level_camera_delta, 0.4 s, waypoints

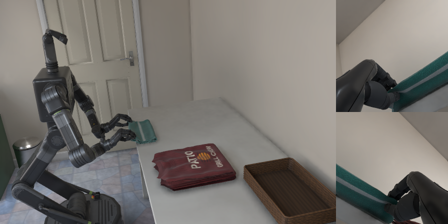R -260 824 1676, 94 27 19, 26 -96 6, 3, tips 15 34 125, 21 51 126, 4 52 127, -13 47 121, -28 49 110. L -305 825 1895, 94 27 19, -27 96 -6, 2, tips 15 -33 125, 21 -51 126, 1 -50 126, -12 -47 122, -27 -49 109. Base. Camera 1667, -2 38 93, 100 7 0

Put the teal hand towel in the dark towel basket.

R571430514489500555497t504534484i499482491m501488493r500500500l500501500 L571430515489500555498t504464484i497521490m503511494r500500500l500499500
